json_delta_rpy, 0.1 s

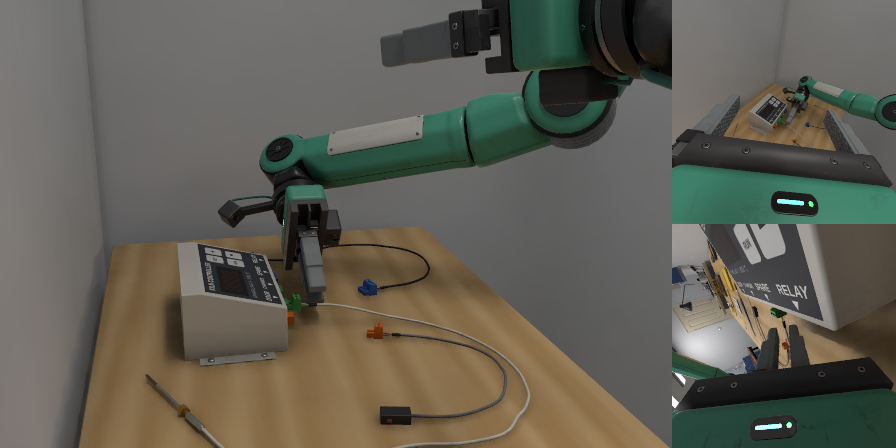R 578 -247 888, 2 86 -50, -1 -50 -86, 14. L 533 53 1188, 36 -91 -18, -93 -37 0, 110. Camera 742 556 1225, -22 -93 -30, -97 23 1

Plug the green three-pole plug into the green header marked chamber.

{"right": {"position": {"x": 1.3, "y": 1.2, "z": 2.0}, "rotation": {"roll": -5.0, "pitch": -2.6, "yaw": -1.5}, "grip": 0.14}}
